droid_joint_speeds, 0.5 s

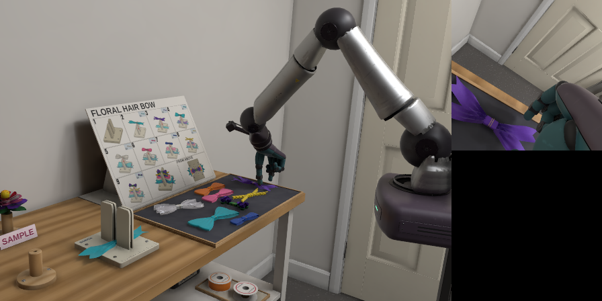R joints 5 43 -14 97 145 -52 -58, 478 -234 37, 0 1 -100, -39 -92 0, 27, tips 15 18 125, 15 75 125, 6 43 74, -10 40 66, -22 39 60. Torso joints 637. Base. Camera 246 1155 489, 25 -94 -25, -96 -27 5

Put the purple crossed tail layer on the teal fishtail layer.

[0.01, 0.04, 0.01, -0.06, 0.02, -0.03, 0.00, 0.72, 0.000, 0.000, 0.000, 0.000, 0.000, 0.000, 0.000, 0.000, 0.000, 0.000, 0.000, 0.000, 0.000, 0.000, 0.000, 0.000, 0.000, 0.000, 0.000]
